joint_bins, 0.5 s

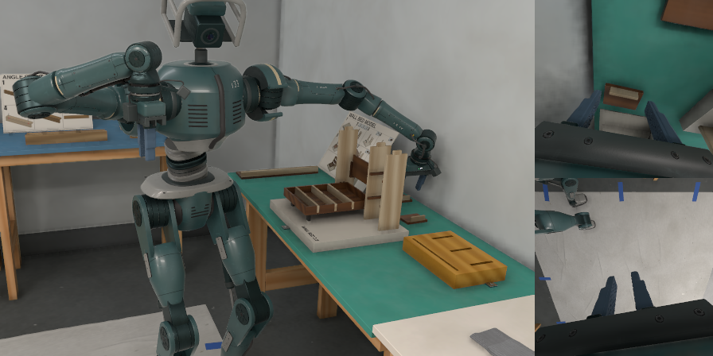R joints 116 66 -89 105 -73 110 -47, 399 -330 388, 0 0 -100, 100 -2 0, 24. L joints 78 82 -118 47 -79 73 -51, 229 743 69, -33 9 -94, -28 -96 0, 70. Torso joints 409. Base. Camera 1527 -792 744, -78 54 -32, 56 83 3

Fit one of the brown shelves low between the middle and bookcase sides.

128 128 128 128 128 128 128 56 108 121 125 119 146 113 123 163 128 128 128 128
